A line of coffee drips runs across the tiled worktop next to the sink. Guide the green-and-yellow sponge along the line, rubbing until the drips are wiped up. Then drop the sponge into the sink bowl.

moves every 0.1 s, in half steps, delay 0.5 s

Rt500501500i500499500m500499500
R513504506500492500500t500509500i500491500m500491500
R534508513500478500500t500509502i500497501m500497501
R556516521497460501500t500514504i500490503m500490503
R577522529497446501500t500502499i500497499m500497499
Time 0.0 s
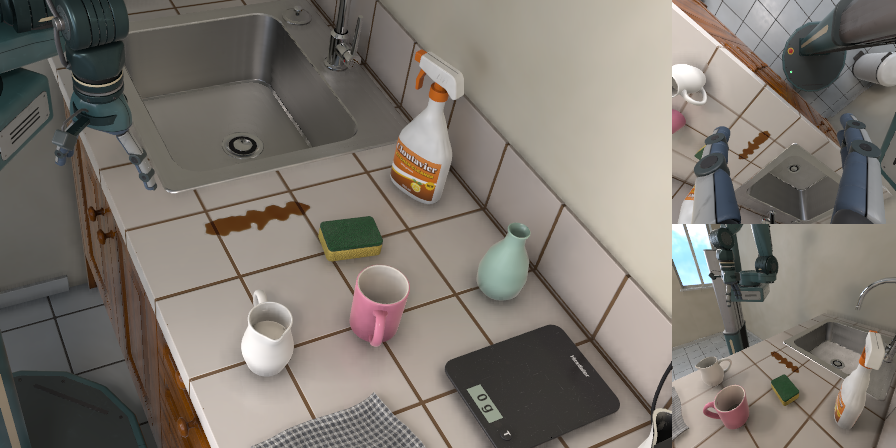C545 R451695453500600500405500532106t500437622i510562623m490562623e426603491

R588528534498440499500i500498499m500498499
R590530535496438498500i500501498m500501498
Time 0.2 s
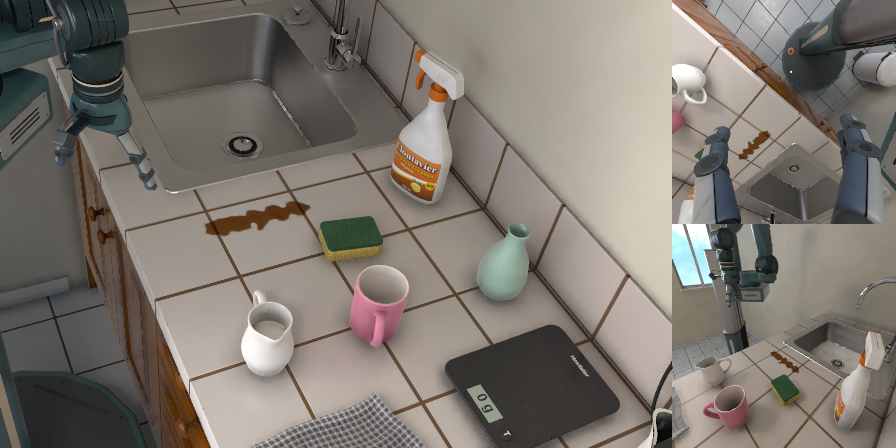C545 R452695453500600500405500530106t500439623i510560624m490560624e427603490

R590530535497436497500t500500499i500499499m500499499
R590530535497436497500t500509502i500493501m500493501
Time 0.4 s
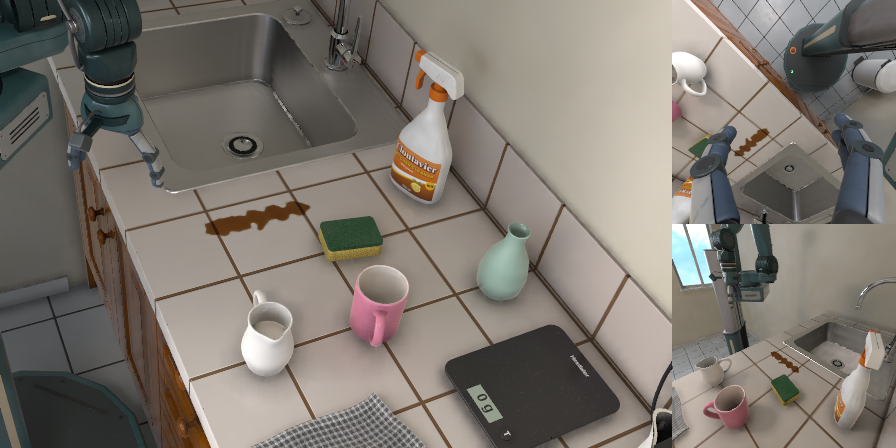C545 R458696455500600499401500517098t500445624i510557624m490557624e429603489

R590532535499438497500t500522502i500483502m500483502
R590536535499438497500t500504500i500498500m500498500
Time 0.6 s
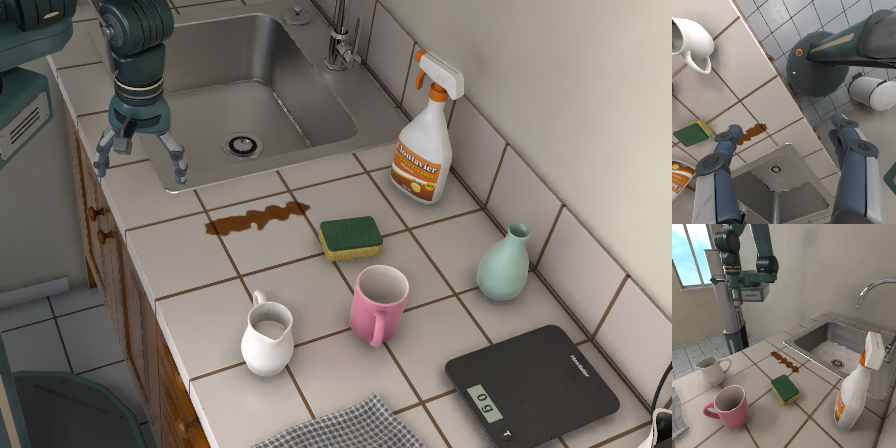C545 R467699459499600498400499495091t500447624i510553624m490553624e434605488

R591538533497436497500t500508500i500494501m500494501
R591538533498436495500t500488498i500508498m500508498
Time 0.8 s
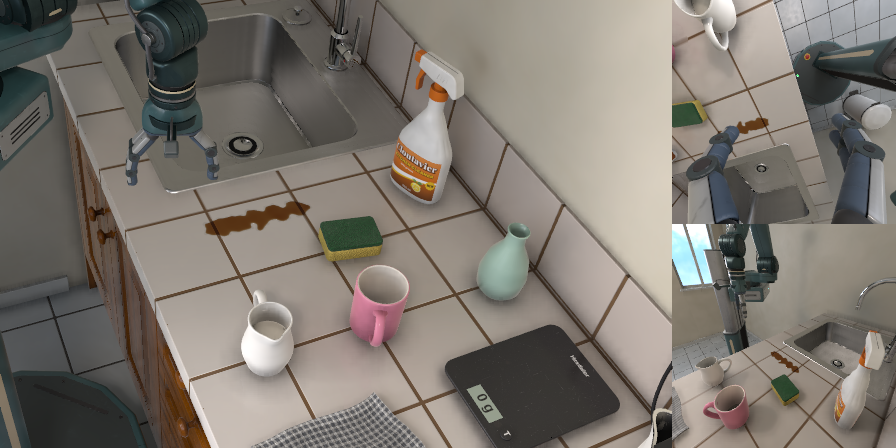C545 R477703462500600497404499472094t500446622i510554624m490554624e440608487

R588538534500436496500
R588540534500438496500
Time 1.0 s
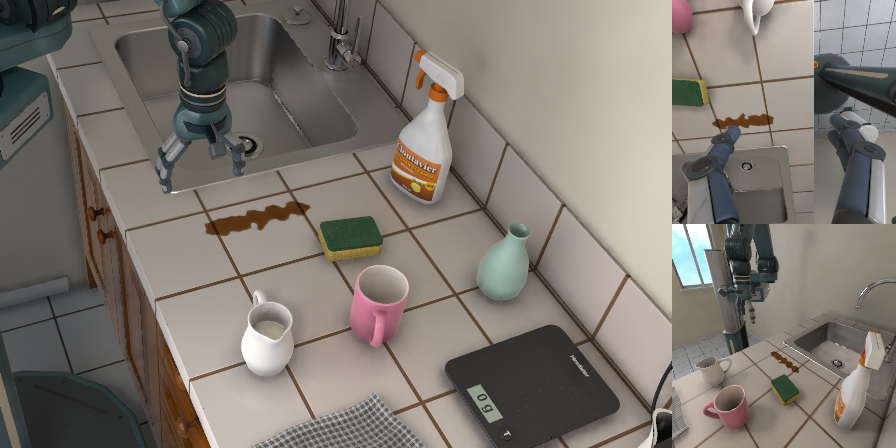C545 R486706466501600496413499451081t500453624i510548624m490548624e447611487

R589544532500438496500
R587546531500438496500
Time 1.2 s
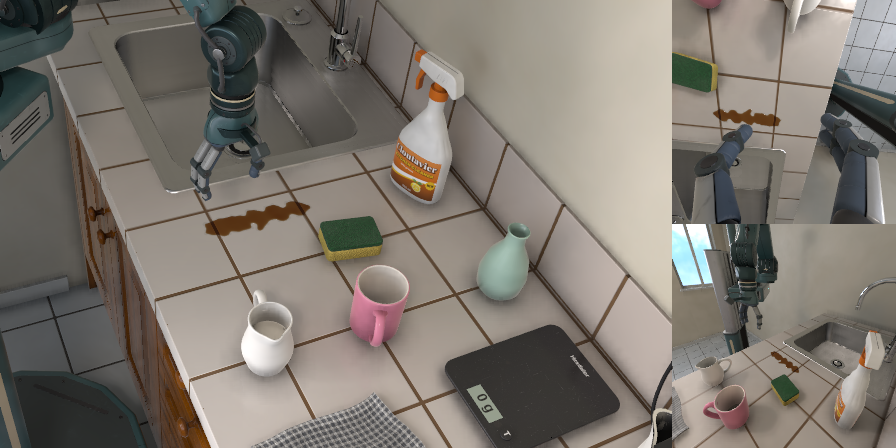C545 R496710470502600496426499432074t500457624i510545625m490545625e455615487

R587548531501438494500
R585550530501438494500
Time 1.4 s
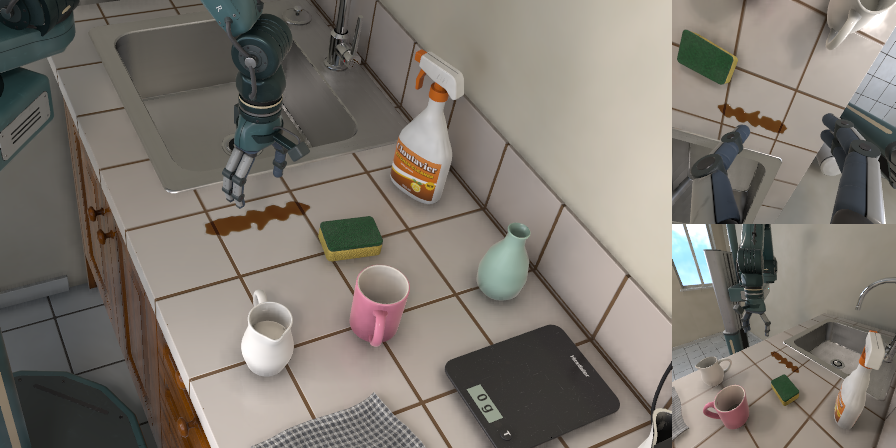C545 R506714474504600496444499417082t500452623i510548624m490548624e461620488

R576550526501444494500
R565546521500454496500
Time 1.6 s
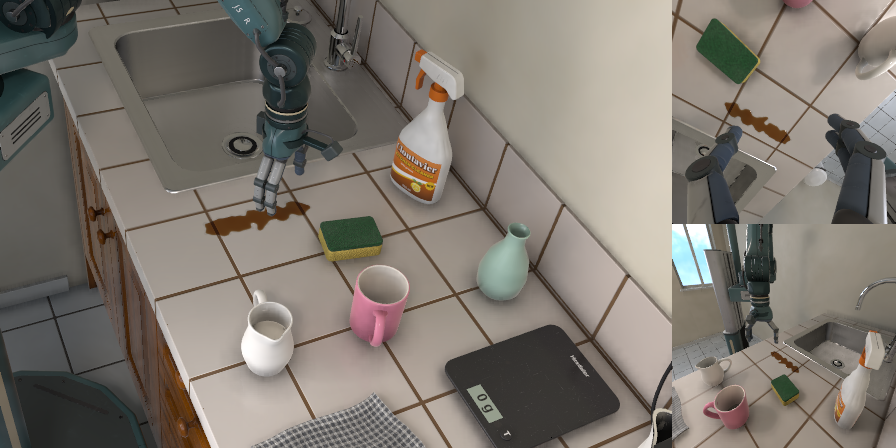C545 R515719477506600497464500407088t500448623i510551623m490551623e468626488

R550538516502464496500
R536528512502474496500
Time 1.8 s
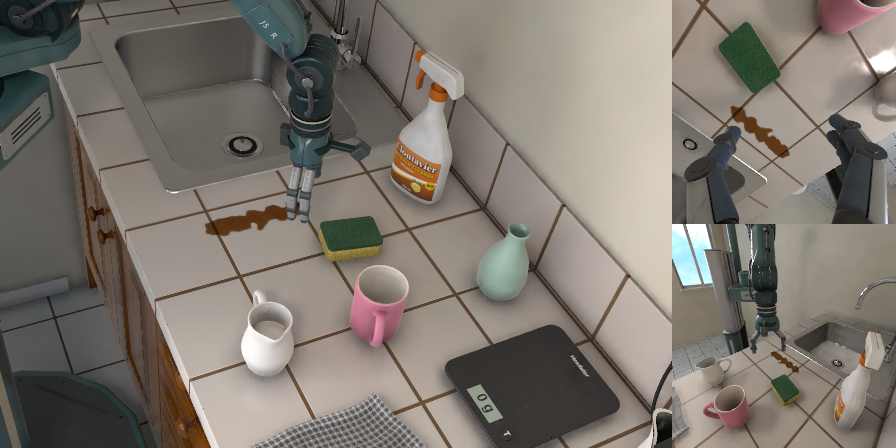C545 R525724481507600499486500401089t500448623i510551623m490551623e475633488

R519516507502484496500
R506506501
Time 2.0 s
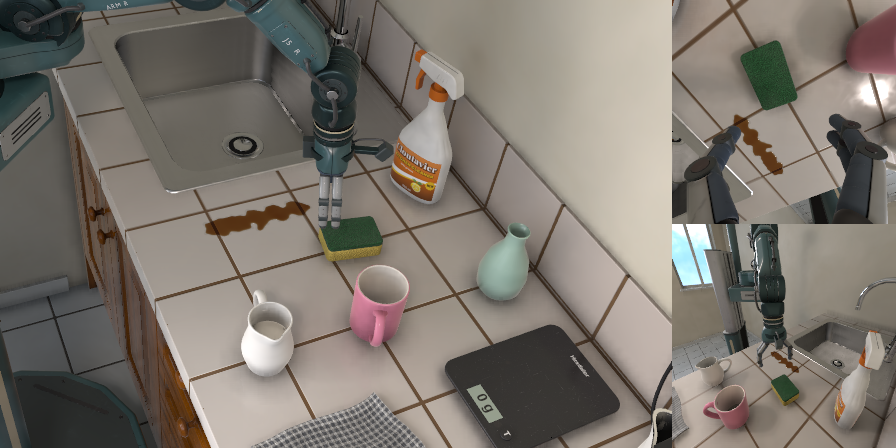C545 R533730484509600501508500400089t500448622i510551623m490551623e480641488

hold
hold
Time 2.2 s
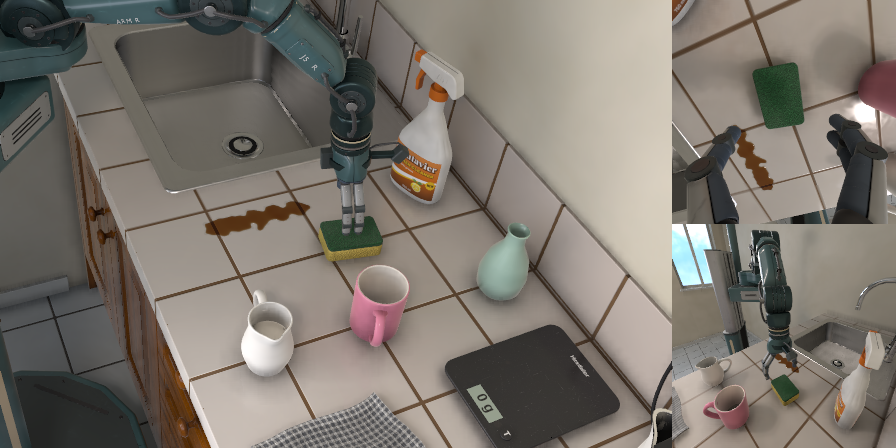C545 R539735486509600502521500402089t500448622i510551623m490551623e484649488

hold
hold
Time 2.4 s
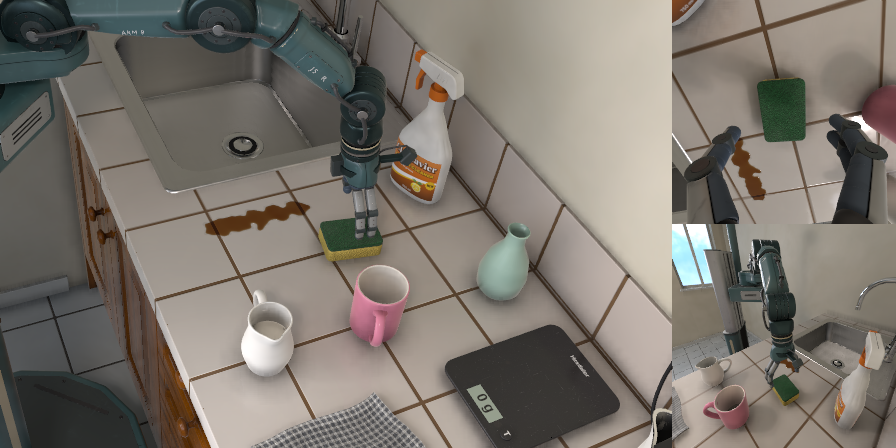C545 R542736487510600503527500404089t500448622i510551623m490551623e485651487

hold
R496496498
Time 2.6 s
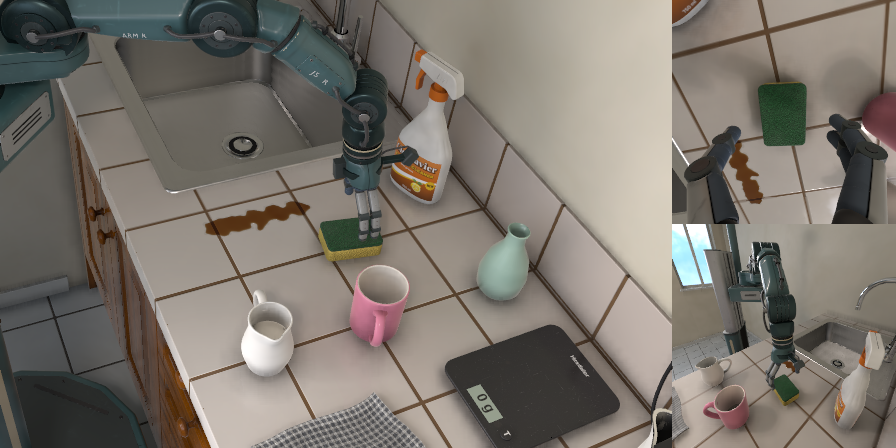C545 R542737487510599503528500404089t500448622i510551623m490551623e485653487

hold
hold
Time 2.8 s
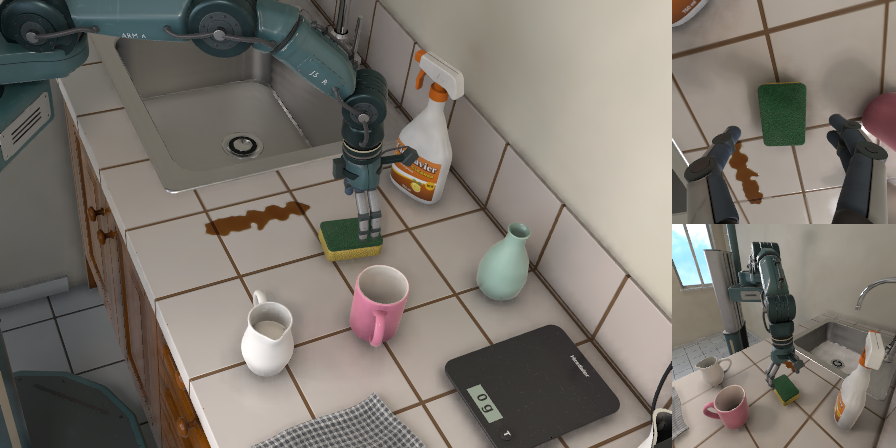C545 R542737487510599503528500404089t500448622i510551623m490551623e485653487

R496502500t500501500i500499500m500499500
R494524499t500506500i500495500m500495500
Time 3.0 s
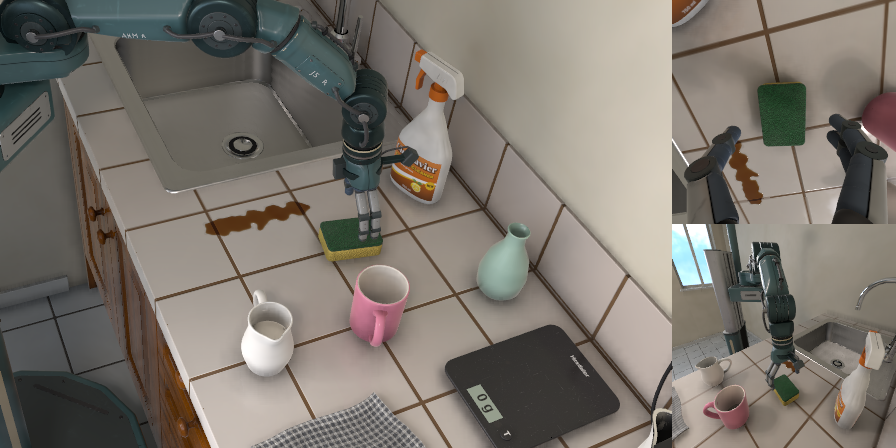C545 R542737487510599503528500404089t500448622i510551623m490551623e485653487

R492546498500502500500
R492554498t500504500i500495500m500495500
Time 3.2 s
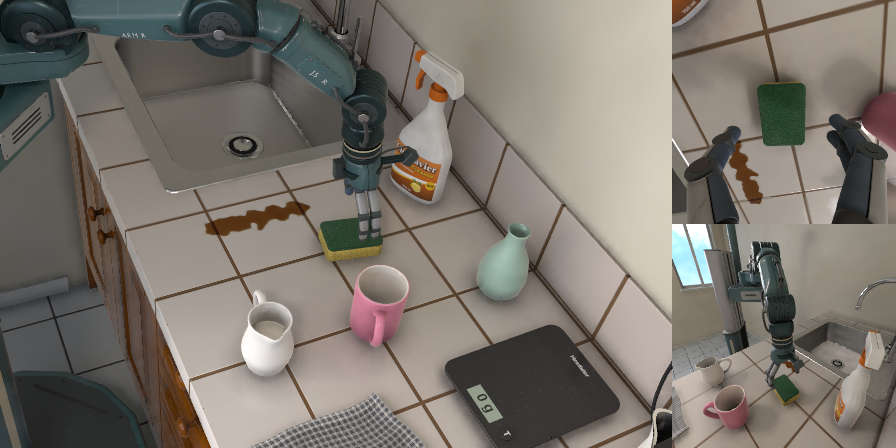C545 R542737487510599503528500404089t500448622i510551623m490551623e485653487

R496552500t500506500i500493500m500493500
R496540500t500508500i500487500m500487500
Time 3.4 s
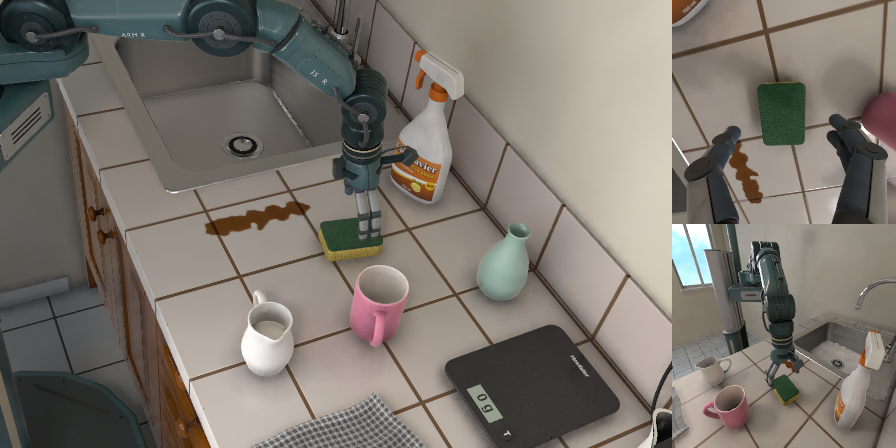C545 R542737487510599503528500404089t500448622i510551623m490551623e485653487

R496526498t500508500i500487500m500487500
R498512499t500507500i500488500m500488500
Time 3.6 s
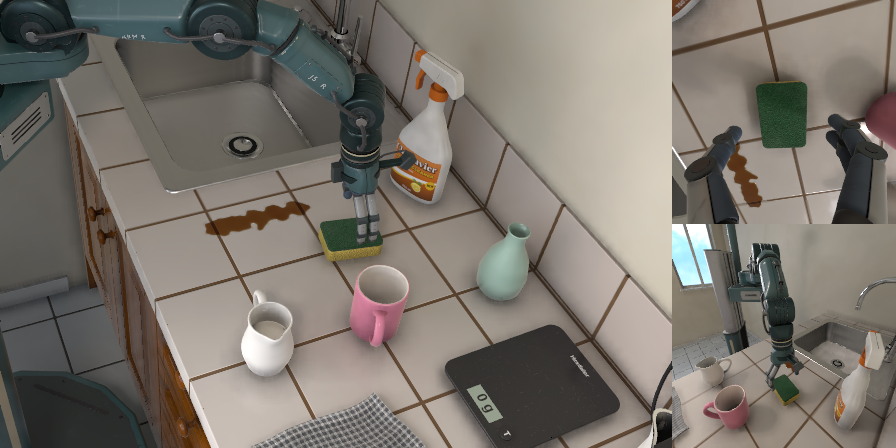C545 R541742487510599503528500404082t500452622i510548623m490548623e486656487

Rt500506500i500495500m500495500
Rt500506500i500495500m500495500
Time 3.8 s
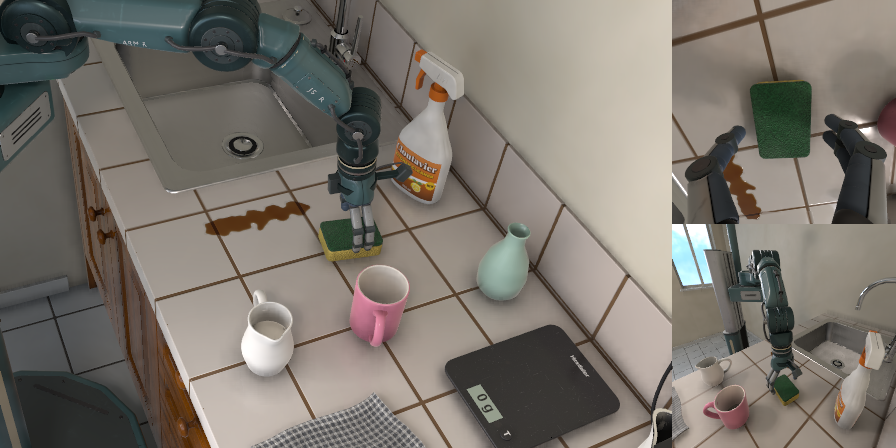C545 R541746487510599503527500404079t500453622i510546623m490546623e486658487

Rt500508500
Rt500504500i500494500m500494500
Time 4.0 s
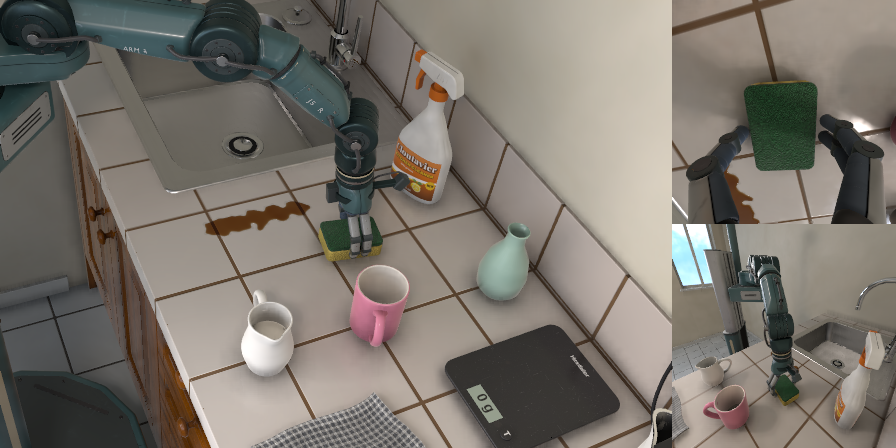C545 R541751487510599503527500404064t500459623i510537623m490537623e486663486

Rt500517497i500483497m500483497
R496496500t500528492i500475494m500475494
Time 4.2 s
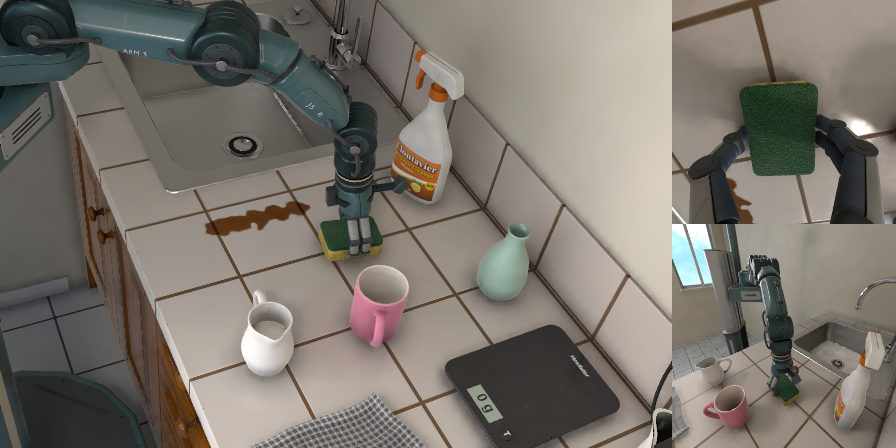C545 R541751487510599503527500404059t500461623i510534623m490534623e486664486

R490482508500504500500t500529492i500475494m500475494
R481466522500510500500t500521494i500481496m500481496
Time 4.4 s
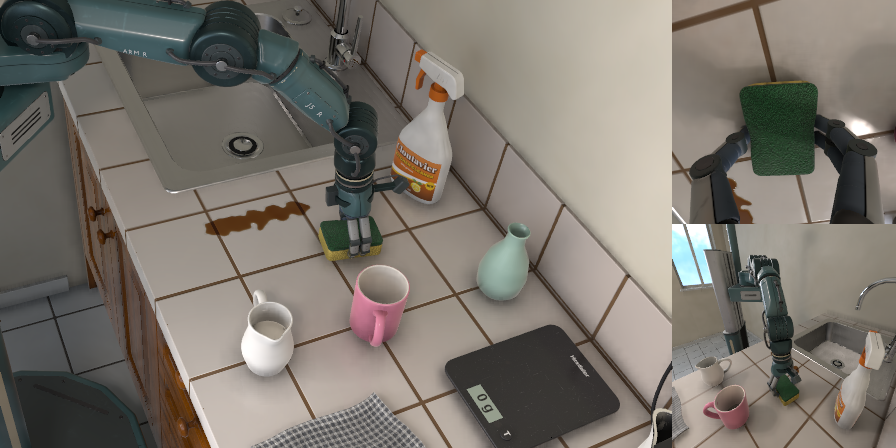C545 R541751487510599503527500404057t500462623i510534623m490534623e486664486

R462460544500520500500t500511498i500488499m500488499
R445468563500530500500t500506500i500493500m500492500
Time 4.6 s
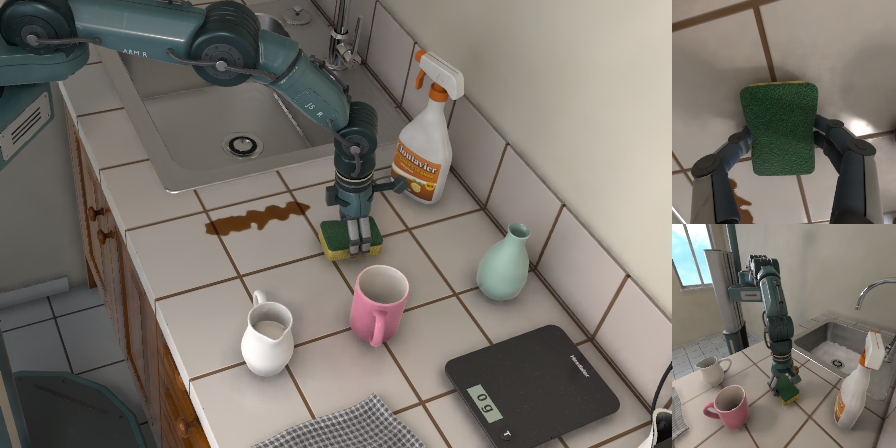C545 R541751487510599503527500404052t500465622i510531623m490531623e486664486

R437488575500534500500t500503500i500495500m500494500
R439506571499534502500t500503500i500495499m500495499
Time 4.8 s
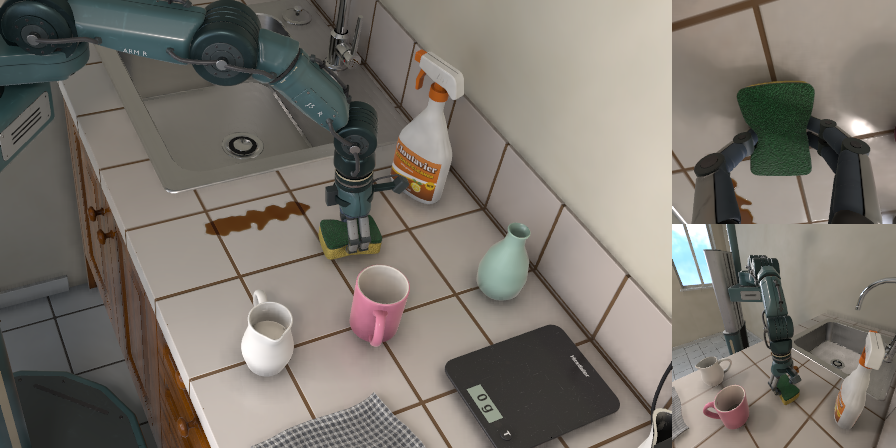C545 R541750488510599503526500404030t500476620i510520621m490521621e486662487

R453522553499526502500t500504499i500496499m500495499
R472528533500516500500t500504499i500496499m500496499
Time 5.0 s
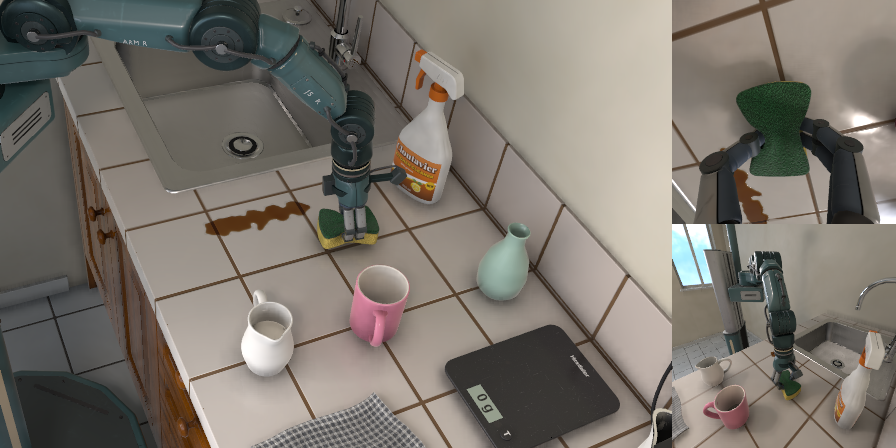C545 R537746492510599503520500402025t500478620i510517622m490518622e484655491

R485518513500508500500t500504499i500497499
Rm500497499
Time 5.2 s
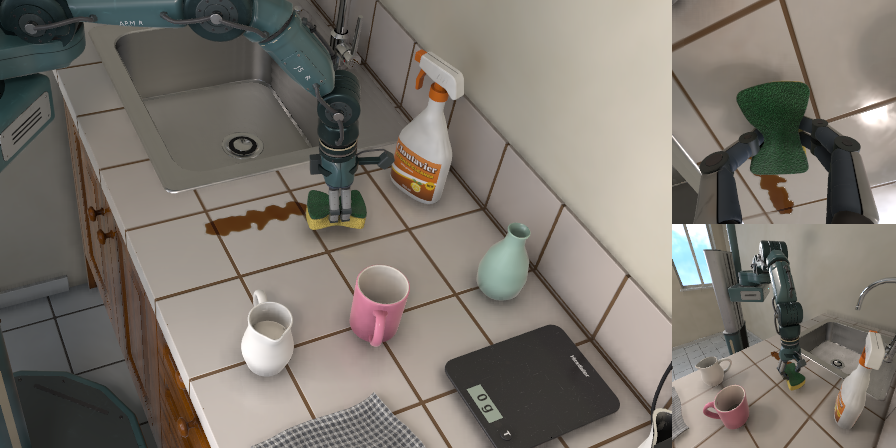C545 R531744500511599501507500400029t500475622i510518623m490519623e481650498

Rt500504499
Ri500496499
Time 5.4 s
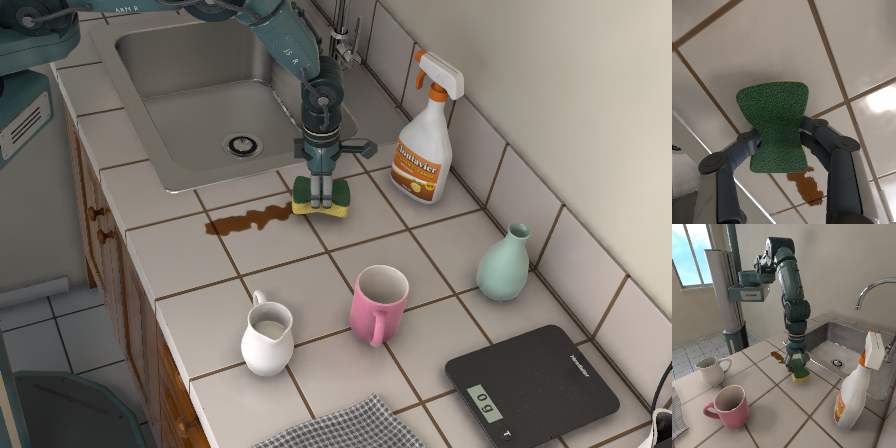C545 R526747506510599500497500400032t500472622i510519623m490519623e479649503

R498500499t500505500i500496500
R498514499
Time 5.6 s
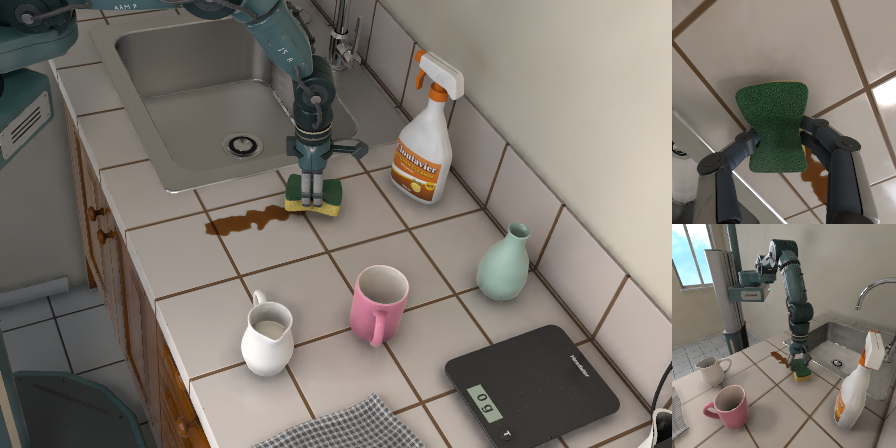C545 R524749508510599499494500400035t500471622i510519623m490520624e479650504

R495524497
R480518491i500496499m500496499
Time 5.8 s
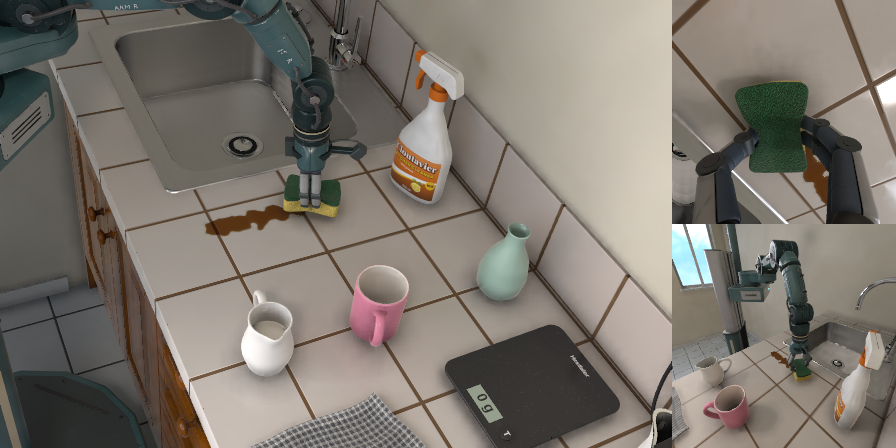C545 R524749508510599499493500400037t500470622i510520623m490521624e479650505

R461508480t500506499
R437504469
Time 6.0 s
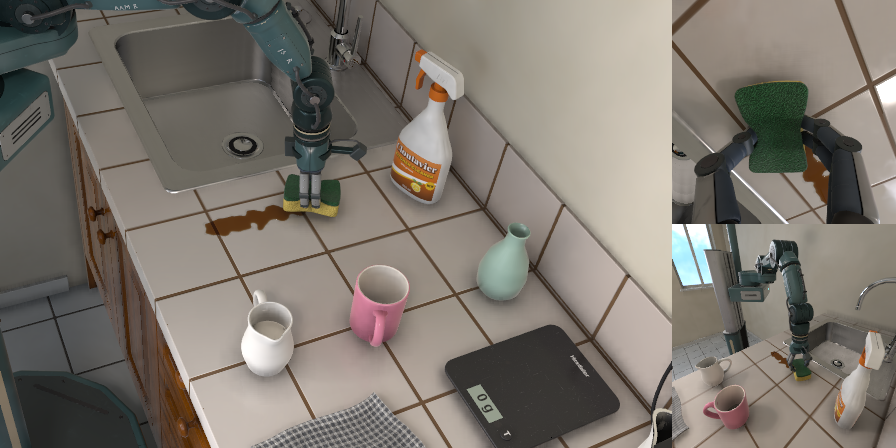C545 R524749508510599499493500400038t500469622i510521624m490521624e479651505

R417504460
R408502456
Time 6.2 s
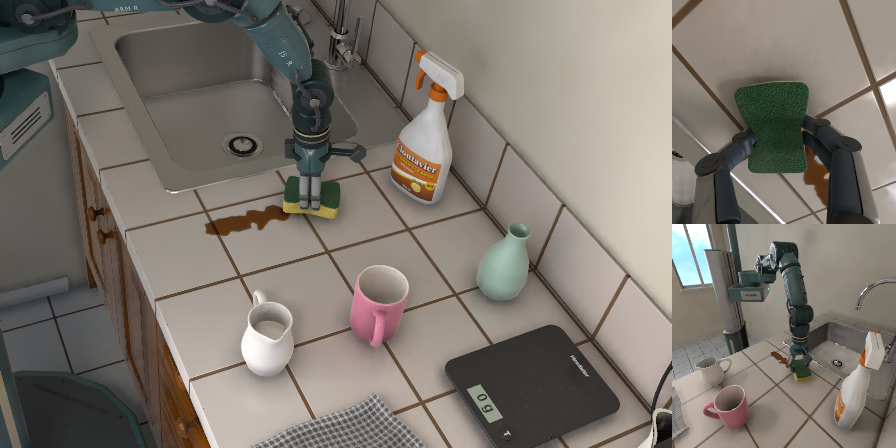C545 R524752508510599499493500400039t500468623i510521624m490521624e479653504

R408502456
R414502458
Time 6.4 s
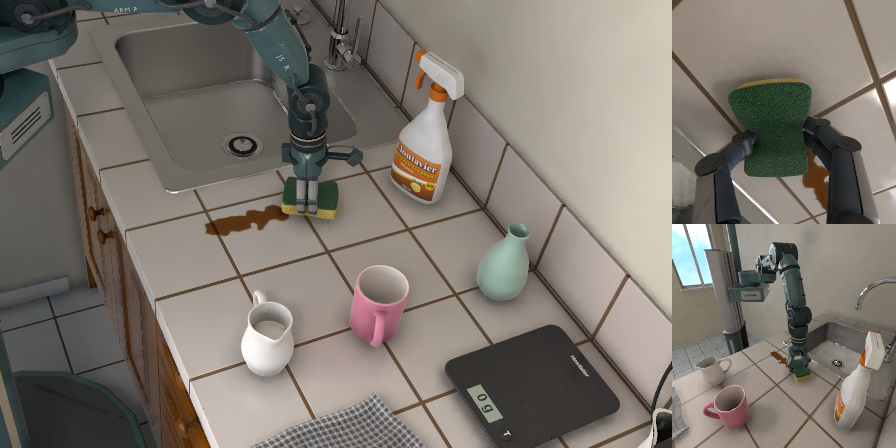C545 R521752506511599499493500400039t500467623i510521624m490521623e479651504

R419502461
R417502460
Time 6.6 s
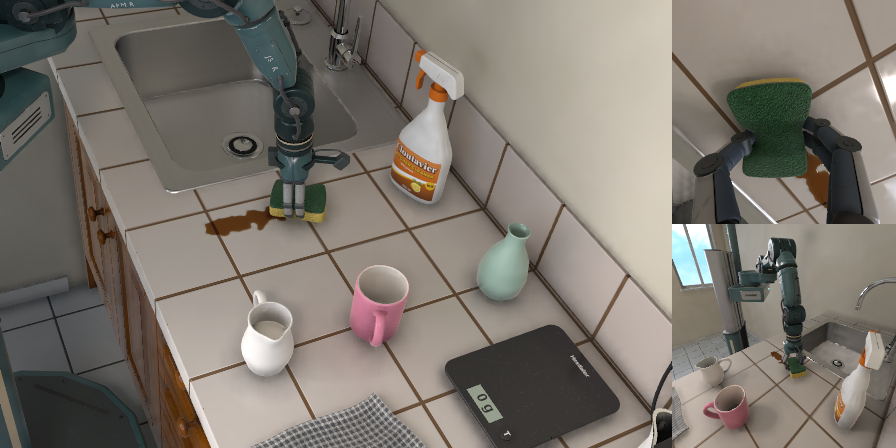C545 R513752502511599500493500400040t500467623i510521624m490521623e477647502

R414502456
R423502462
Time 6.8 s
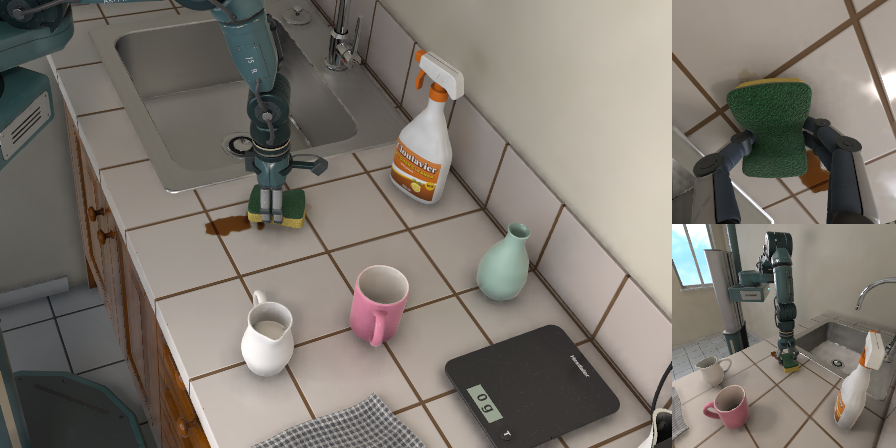C545 R504752498511599500493500400040t500467623i510521624m490521623e475643499

R439502470
R469502486e379524524
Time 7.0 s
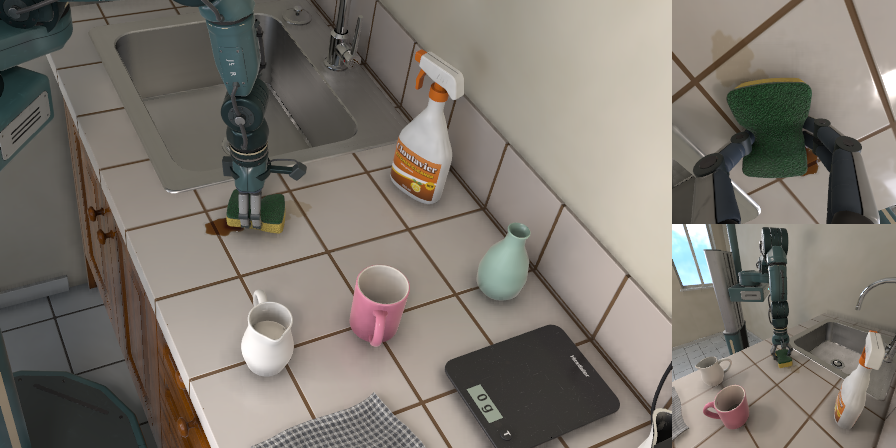C545 R496752494511599499493500400040t500467622i510521624m490521623e474641496

R506502505
R542502524
